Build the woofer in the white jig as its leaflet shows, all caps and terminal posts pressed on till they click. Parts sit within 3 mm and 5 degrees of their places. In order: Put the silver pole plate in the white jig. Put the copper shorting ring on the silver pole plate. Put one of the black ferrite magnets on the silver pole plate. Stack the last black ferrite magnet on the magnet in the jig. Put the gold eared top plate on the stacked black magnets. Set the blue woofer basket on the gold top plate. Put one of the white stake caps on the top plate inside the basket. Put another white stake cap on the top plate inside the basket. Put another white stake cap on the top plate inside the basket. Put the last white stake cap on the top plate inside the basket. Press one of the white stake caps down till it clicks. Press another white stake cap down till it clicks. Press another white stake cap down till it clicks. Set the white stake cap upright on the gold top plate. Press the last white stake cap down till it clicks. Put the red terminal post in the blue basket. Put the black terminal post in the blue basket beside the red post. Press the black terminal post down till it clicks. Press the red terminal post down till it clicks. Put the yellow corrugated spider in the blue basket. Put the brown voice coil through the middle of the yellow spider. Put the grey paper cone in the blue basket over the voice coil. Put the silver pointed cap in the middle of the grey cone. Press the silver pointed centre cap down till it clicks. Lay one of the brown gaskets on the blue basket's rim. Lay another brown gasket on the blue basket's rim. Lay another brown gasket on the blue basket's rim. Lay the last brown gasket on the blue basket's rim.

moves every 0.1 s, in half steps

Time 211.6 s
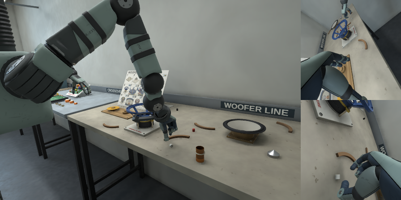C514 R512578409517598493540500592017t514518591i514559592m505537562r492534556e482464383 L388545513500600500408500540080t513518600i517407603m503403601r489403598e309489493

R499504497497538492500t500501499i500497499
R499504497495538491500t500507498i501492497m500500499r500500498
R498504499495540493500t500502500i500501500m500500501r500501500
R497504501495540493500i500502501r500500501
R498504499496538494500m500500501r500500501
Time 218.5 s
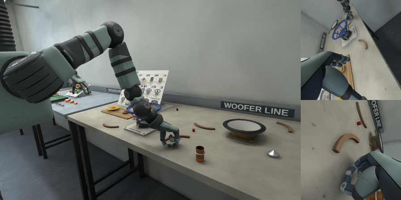C514 R515589408513594469592500538001t515528590i516548591m506537555r492534550e465477416 L388545514500600500408500540080t513518600i517407603m503403601r489403598e309489493

R497478496
R500478496508498502500t500503499r500501499
R500486496515498505500t500502500i500498499m500500501
R503492495524500509500r500500501
R503498495529500514500m500499502
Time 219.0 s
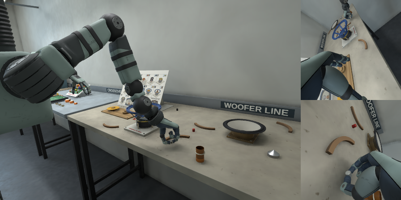C514 R514585408509597478592500539002t515528590i515548591m506537555r492535549e468471410 L388545514500600500408500540080t513518600i517407603m503403601r489403598e309489493

R501500494533500514500
R501500494535500515500
R500500496537500515500
R500500496537500515500
R501502494537500515500
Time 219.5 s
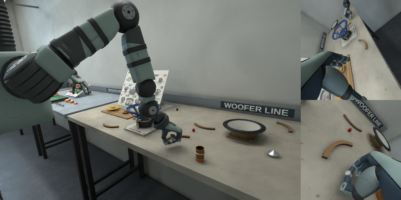C514 R514585409496599509592500538002t515528590i515548591m506537556r492535550e483469389 L388545514500600500408500540080t513518600i517407603m503403601r489403598e309489493

R501502494538500514500
R500500496538498514500
R500500496537498515500
R499500497537500515500
R499502497537500515500
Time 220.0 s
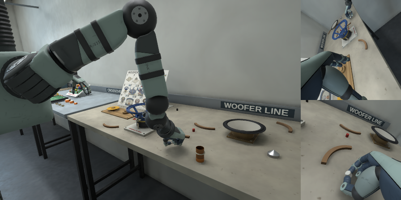C514 R514585409483589541592500539002t515528590i515548591m506537556r492535550e494477367 L388545513500600500408500540080t513518600i517407603m503403601r489403598e309489493

R499502497537500515500
R499502497537500515500
R499500497536500513500
R499500497532500511500
R499500497528500511500
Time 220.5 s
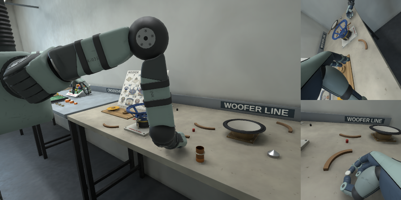C514 R514585410472569567592500538002t515528590i515548591m506537556r492535550e498491351 L388545513500600500408500540080t513518600i517407603m503403601r489403598e309489493

R498502499523500509500
R498506499514500507500
R496512498509500504500
hold
hold
